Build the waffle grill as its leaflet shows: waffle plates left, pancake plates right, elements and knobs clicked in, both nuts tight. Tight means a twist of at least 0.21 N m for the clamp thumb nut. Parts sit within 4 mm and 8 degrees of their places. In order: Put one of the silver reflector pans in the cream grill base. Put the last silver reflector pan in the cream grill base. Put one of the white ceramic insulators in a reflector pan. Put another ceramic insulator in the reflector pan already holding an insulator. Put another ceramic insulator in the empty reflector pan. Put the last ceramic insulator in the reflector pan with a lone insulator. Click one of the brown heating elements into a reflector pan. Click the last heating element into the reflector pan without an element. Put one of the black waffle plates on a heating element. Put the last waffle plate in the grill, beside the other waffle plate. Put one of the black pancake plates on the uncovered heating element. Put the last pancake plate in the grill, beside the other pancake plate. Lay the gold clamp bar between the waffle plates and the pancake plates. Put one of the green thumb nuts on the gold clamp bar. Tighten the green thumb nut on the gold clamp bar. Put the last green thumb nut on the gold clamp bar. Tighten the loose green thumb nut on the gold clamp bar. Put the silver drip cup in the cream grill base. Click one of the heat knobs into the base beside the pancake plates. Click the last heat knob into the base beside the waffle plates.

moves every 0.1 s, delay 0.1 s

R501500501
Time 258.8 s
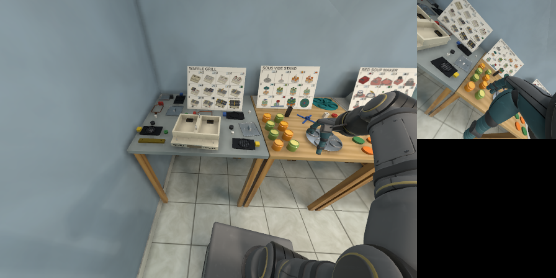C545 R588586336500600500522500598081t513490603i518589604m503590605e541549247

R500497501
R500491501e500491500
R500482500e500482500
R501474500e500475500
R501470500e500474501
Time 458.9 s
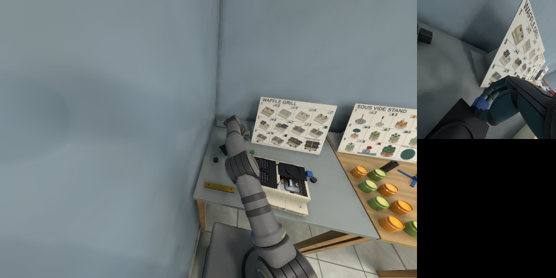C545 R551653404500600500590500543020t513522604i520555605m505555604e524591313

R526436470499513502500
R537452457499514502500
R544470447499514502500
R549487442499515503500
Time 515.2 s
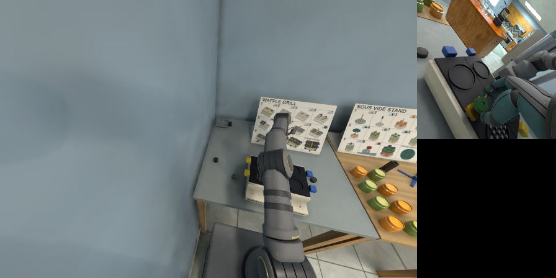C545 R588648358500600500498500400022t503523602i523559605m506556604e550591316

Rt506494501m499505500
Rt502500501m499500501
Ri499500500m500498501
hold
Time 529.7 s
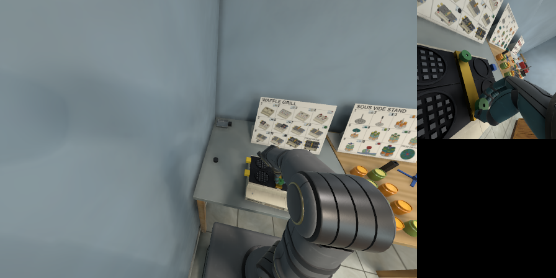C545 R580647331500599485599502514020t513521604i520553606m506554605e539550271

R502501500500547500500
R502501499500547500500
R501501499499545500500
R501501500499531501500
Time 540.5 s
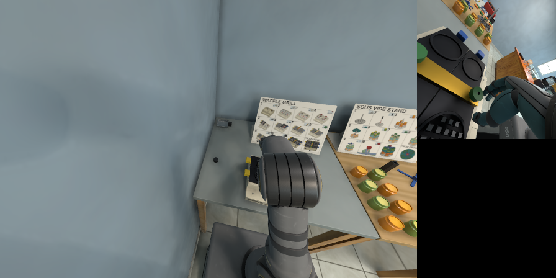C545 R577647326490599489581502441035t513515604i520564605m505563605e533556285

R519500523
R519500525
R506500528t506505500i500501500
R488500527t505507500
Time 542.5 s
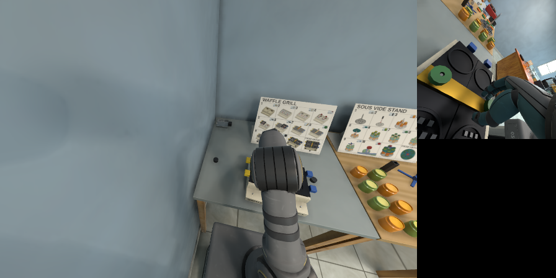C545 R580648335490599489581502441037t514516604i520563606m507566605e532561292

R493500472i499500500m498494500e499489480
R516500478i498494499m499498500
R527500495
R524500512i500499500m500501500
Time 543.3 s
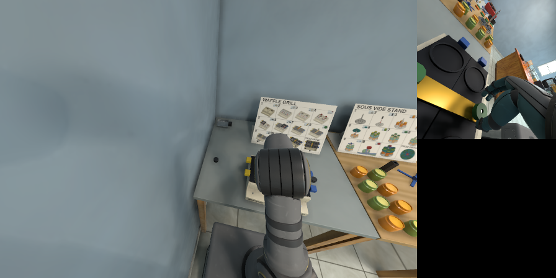C544 R584648331489599489581502441042t503509604i520563605m505564605e533560291

R478500511t505504500
R477500487t500501500
R477499472
R477500468
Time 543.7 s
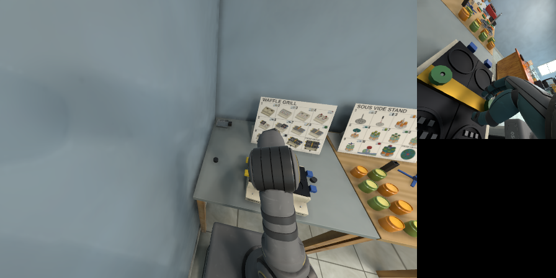C545 R580648336490599489581502441036t515515605i520563605m506565605e531562292

R493500471t499500500m498494499
R515500475
R524500484m500499500
hold
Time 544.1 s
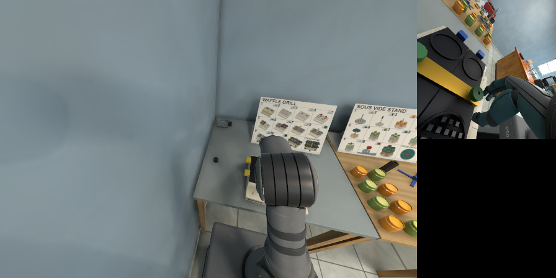C545 R576648327490599490581502441036t513515605i520565606m505564605e532557285

hold
hold
R504500511
R509500521
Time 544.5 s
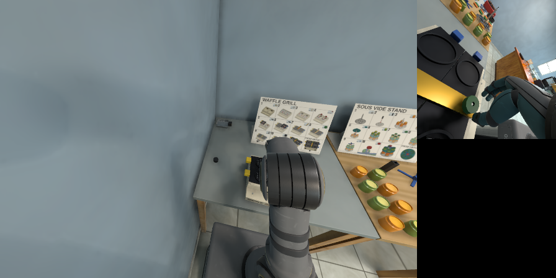C545 R581648324489599489581502441036t513515605i520563606m505563605e533556284

R516500526
R519500526
R507499529t509503500
R490500528t510507500
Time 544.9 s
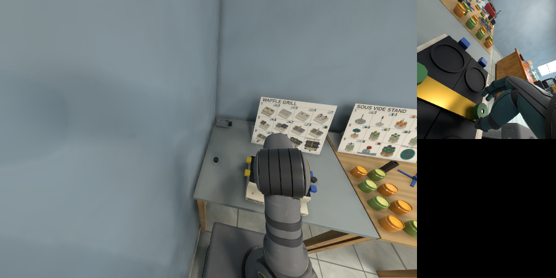C545 R584648331489599489581502441041t506509604i520563606m505563605e533560291

R477500510t503503500
R477500487t500501500
R478499472t498500500
R477500468
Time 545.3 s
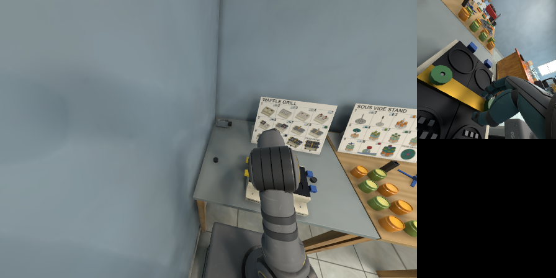C545 R580648336490599489581502441036t514516605i520563606m506565606e531562292

R493500471t499499500m498494499
R516500477
R528500495m500499500
R524500513m500501500
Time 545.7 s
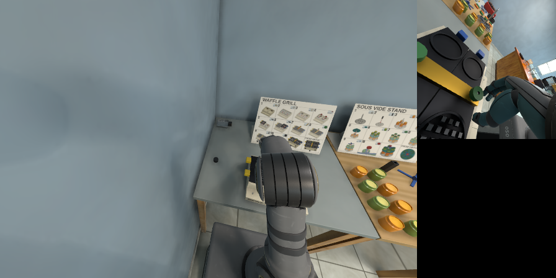C545 R577647326490599489581502441036t513515604i520564606m505563605e532557285

R520500523m500501500
R519500522
R506500512t508504500
R488500501t508508500
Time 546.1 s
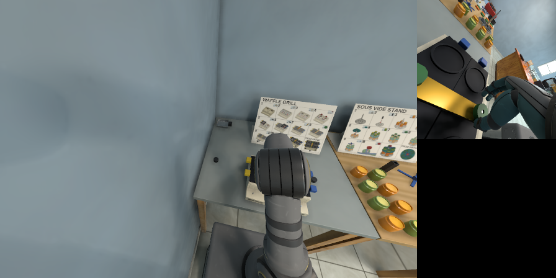C545 R585648331489599489581502441042t507509604i520563606m505564605e533560291

R481499495
R487499497t500501500
hold
Rt498499500
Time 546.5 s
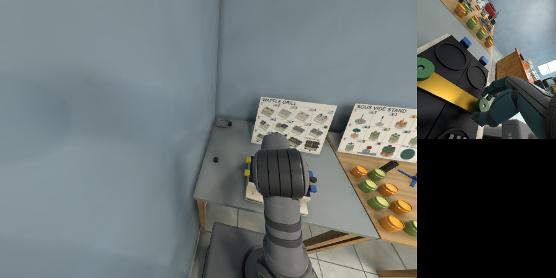C545 R580648331489599489581502441035t514516604i520563606m505564605e532559290

Rt499499500
Rt499502500i500497500m500497500
Rt500505500i500494500m500495500
Rm500495500
Rt500504500i500494500m500495500
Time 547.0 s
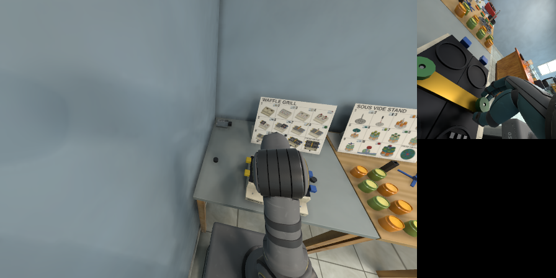C545 R580648331489599489581502441031t513517604i520560606m505561605e532559289

Rt500504500i500494500m500495500
Rt500504500i500499500m500495500
Rt499500500i500497499m500499500
Rt501513496i499491497m500494497
Rt502525491i498485495m500488494
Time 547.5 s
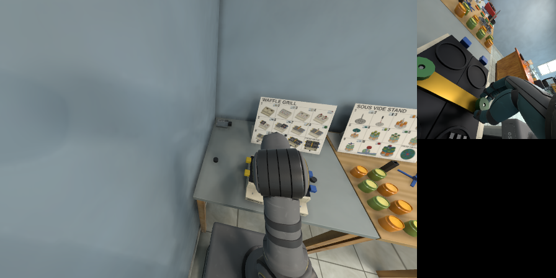C545 R580648331489599489581502441021t513522604i521555605m505556605e532559289

Rt503525491
R501499500500503500500m499488495
R502499500500518500500i497486496
R502499500500535500500
R503500499499548500500t505528489i497485495m500487495
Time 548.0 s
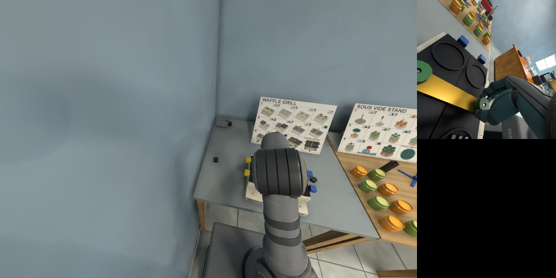C545 R580648331488599491574502433020t512522604i521554605m505555605e532560290

R502500499500552500500t506531487i497484494m500485494
R502500498500553500500t509534484i497484493m499482492
R502499498500553500500i496485494
R502499497500553501500t514533484
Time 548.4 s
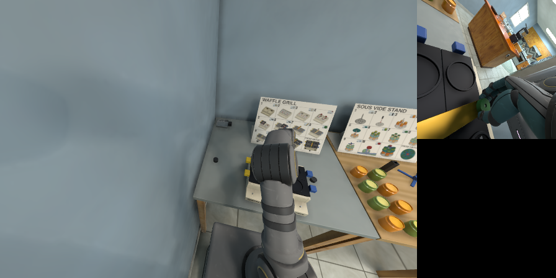C545 R581648331486599499521502402018t505523603i522551605m505556605e535567299

R502499496500553501500
R501499496501553501500
R500499496500550500500t518533484
R499499498500535500500
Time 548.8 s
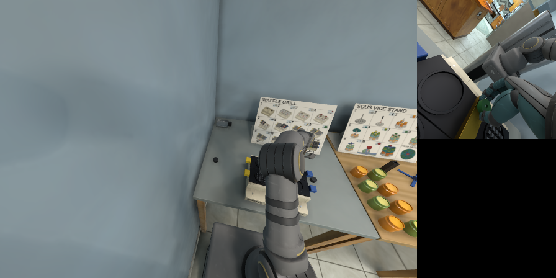C545 R581648330487599508458502409017t502524603i520550604m505556605e542570303

R499499499500518500500t521534484m499481491
hold
R500499500t523534483
hold
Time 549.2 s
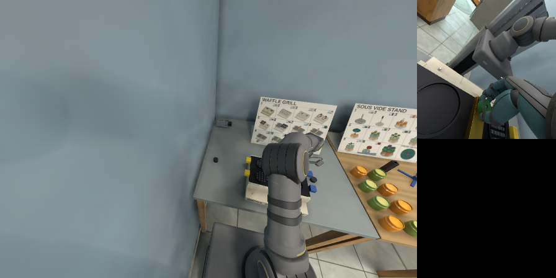C545 R581648329490599510439501421017t502523603i520549604m503556605e544570303

Rt516527490i498491496m501486494
R498499501t507510498i499497499m501495498
R496499503t500499500i500501500m500501500
Rt500499500i500501500m499501500
Rt501498500i500502500m499501500
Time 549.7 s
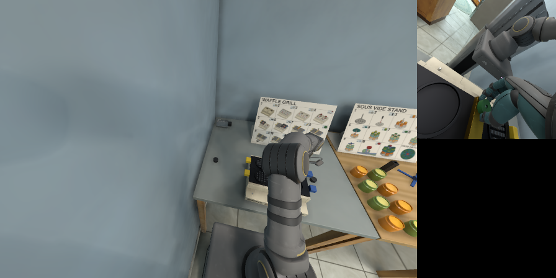C545 R581648330490599510439501421019t501522603i520550604m504557605e543570303

Rt501498500i499502500m499502500
Rt502493500i500506500m500505500
Rt506492501i500512500m501509500
Rt508494501i499512500m502506500
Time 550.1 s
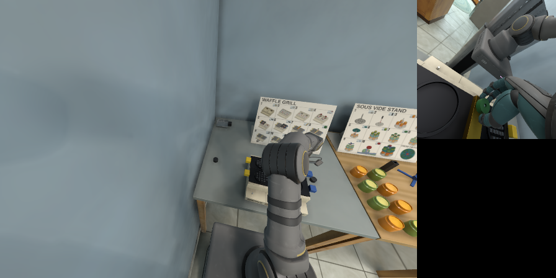C545 R580648330489599510438502421026t502519603i521555605m503560605e543569303

Rt507498501i499507500m502502500
R501498500t505499501
R501490500t503498501i500501501m501501500
R500481501500499500500
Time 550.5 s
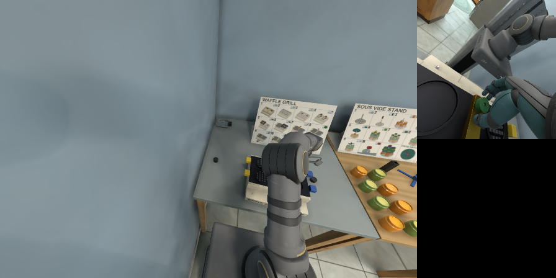C545 R580648330489599510438502421040t510514604i520566605m505566606e543569303

R496473509499491500500t501499500m500501500
R491471519498481499500
R486476530497473499500
R483484536497469498500
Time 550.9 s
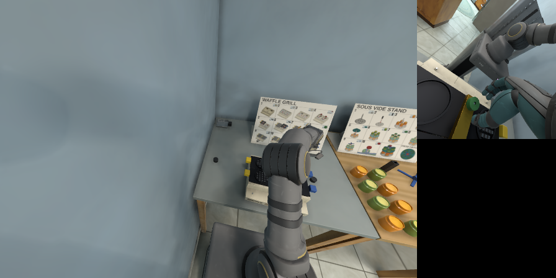C545 R579640333489599509446501416042t512512605i520567606m505567606e542568302

R483491537497467498500
R483494536497467497500
R483496534498467497500
R484496533498467497500
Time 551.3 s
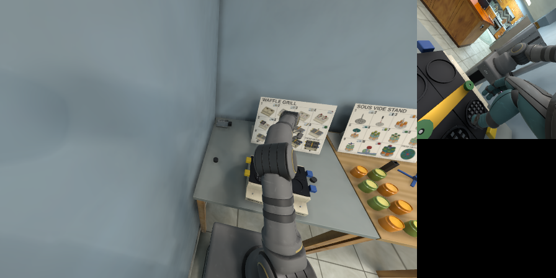C545 R573635345490599500482498402042t512512605i520567606m505567606e540574306

R485496531499467497500
R485496530499467497500
R485496529499467496500
R485496528499467496500
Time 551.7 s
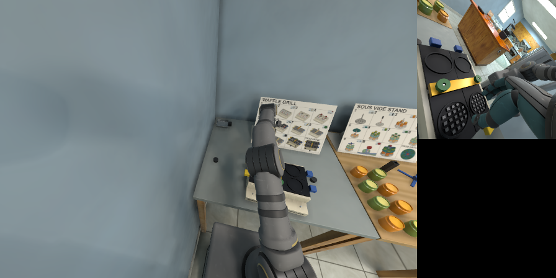C545 R568634356495600495522496403042t512512605i520567606m505567606e536580310

R486496528500467496500
R486496527501467496500
R487496527501467496500
R487496527501466496500
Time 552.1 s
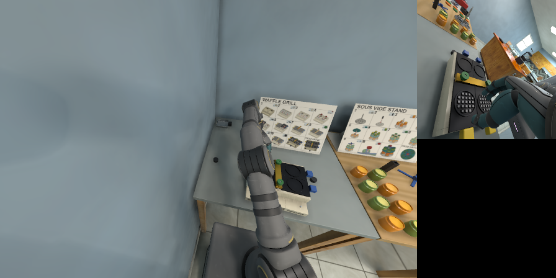C545 R562632366502600493559493419042t512512605i520567606m505567606e531584311

R487496526502466496500
R487496526502467497500
R487496525503467497500
R488496526503467497500
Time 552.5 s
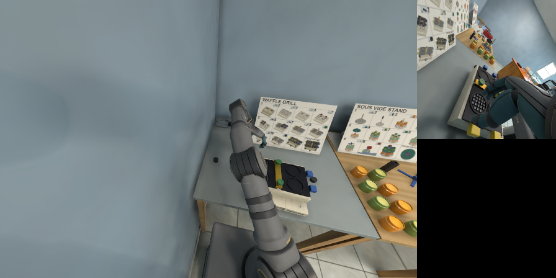C545 R558631376509600497586491450042t512512605i520567606m505567606e526583310

R487496525503467497500
R488496525503467497500
R487496526504467498500
R488496526504466498500
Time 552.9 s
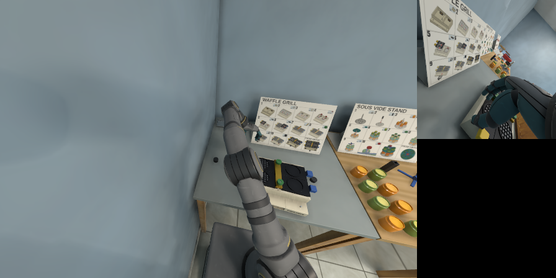C545 R553630385512599504599489487042t512512605i520567606m505567606e521579306

R488496526504467499500
R488495526504467499500
R488495527505467500500
R487496528505466500500
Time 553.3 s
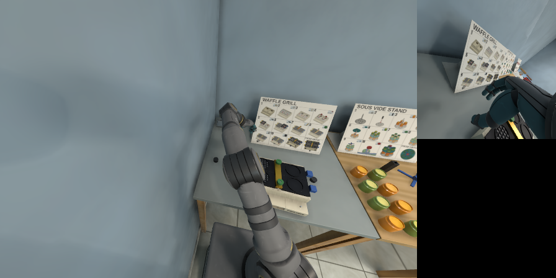C545 R549629395511599513595486527042t512512605i520567606m505567606e520574301

R488496529505467500500
R488496530504467501500
R487496532504467502500
R486495533504467502500
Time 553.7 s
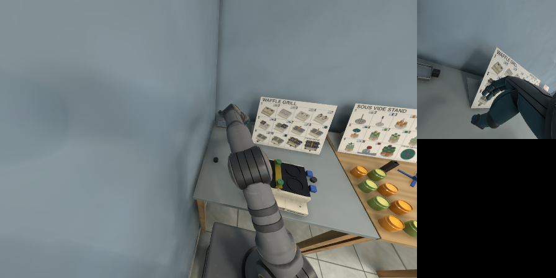C545 R543627405504598520577484562042t512512605i520567606m505567606e523571300

R485495535505466503500
R485495537504467503500
R485494538504469503500
R487494536503474503500
